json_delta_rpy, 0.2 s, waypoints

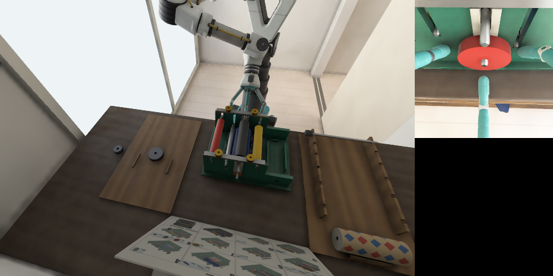R 512 93 42, 67 20 -71, -9 -93 -36, 74, tips 0 -60 199, 50 32 200, -10 6 193. Base. Camera 1083 241 644, -54 -32 -77, -47 88 -4

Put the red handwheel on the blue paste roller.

{"arm": {"position": {"x": 1.8, "y": 1.1, "z": 0.2}, "rotation": {"roll": 0.0, "pitch": 0.0, "yaw": -0.5}, "grip": 0.39, "thumb": {"thumb_x": 0.0, "thumb_y": 4.5, "thumb_z": 0.0}, "index": {"index_x": -4.1, "index_y": -7.7, "index_z": 0.0}, "middle": {"middle_x": -0.1, "middle_y": 0.0, "middle_z": -0.1}}, "base": {"forward": 0.0, "left": 0.2, "turn_left": 0.0}}
